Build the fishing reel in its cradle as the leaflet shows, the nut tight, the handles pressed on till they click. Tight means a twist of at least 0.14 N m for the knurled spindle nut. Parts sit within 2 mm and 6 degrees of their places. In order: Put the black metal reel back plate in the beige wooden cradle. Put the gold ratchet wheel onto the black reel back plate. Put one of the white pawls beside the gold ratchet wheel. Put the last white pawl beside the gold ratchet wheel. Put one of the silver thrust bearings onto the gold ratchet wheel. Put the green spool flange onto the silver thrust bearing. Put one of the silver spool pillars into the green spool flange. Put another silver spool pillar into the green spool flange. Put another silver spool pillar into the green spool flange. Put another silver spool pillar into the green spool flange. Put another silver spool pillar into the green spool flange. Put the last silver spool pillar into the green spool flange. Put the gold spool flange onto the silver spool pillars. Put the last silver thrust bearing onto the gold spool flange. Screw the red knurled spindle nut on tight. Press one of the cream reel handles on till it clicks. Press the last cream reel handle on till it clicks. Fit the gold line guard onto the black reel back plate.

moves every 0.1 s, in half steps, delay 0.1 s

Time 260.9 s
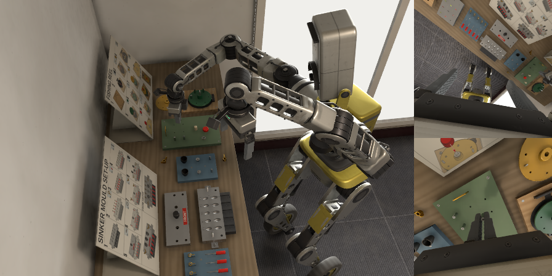C549 R459824553499600500516500599006e517759595 L511720431500600500450500587110e574700426

R565490588
R565494590
R565498590e590486536
R563504588
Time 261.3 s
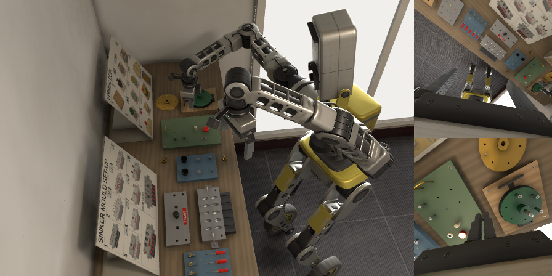C549 R473821572499600500516500599006e536755606 L511720431500600500450500587110e574700426

R560510584
R555516575
R538522553
R520524529
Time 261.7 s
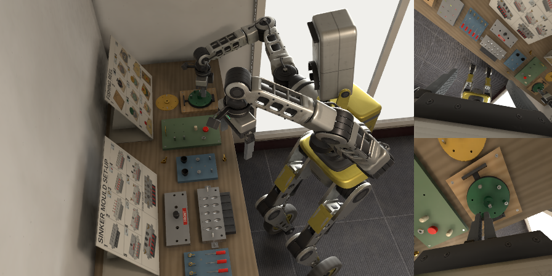C549 R486823590500600500516500599006e554751611 L511720431500600500450500587110e574700426

R508516511
hold
hold
R500500500
hold
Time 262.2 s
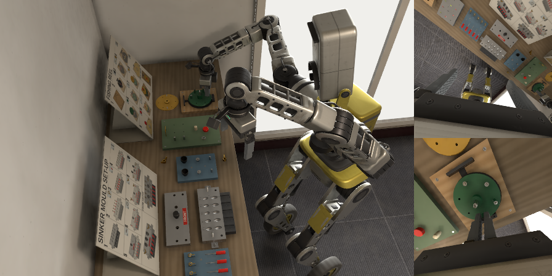C549 R489826594500600500516500599006e556751611 L511720431500600500450500587110e574700426

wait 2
R505504503
R507508507
R505510505
R500508502
R500508500
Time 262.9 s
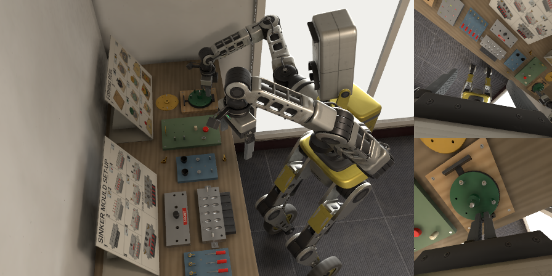C549 R490828595500600500516500599006e557751611 L511720431500600500450500587110e574700426

R500506500e498510500
R500504500e498510500
hold
hold
